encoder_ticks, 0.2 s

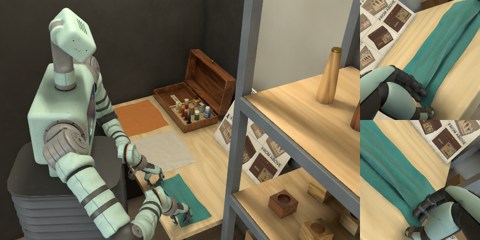R joints 42 52 -80 113 27 -61 88, 380 -138 15, -1 0 -100, 92 39 -1, 18, tips 12 24 105, 18 54 105, 3 54 105. L joints 11 21 -64 117 17 -115 117, 287 63 15, 0 0 -100, -98 -22 0, 18, tips 13 -24 104, 18 -55 105, 3 -55 105. Torso joints 299. Base. Camera 313 -1149 1218, 5 81 -59, 100 -6 0
2526,2640,1135,3338,2353,1352,3053,18,12,24,105,18,54,105,3,54,105,2177,2288,1322,3375,2242,735,3383,18,13,-24,104,18,-55,105,3,-55,105,299,0,0,2048

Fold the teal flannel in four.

2523,2637,1135,3333,2348,1354,3053,17,13,24,104,18,55,105,3,55,106,2178,2288,1319,3368,2238,742,3385,18,12,-24,104,17,-55,105,3,-55,105,299,0,0,2048
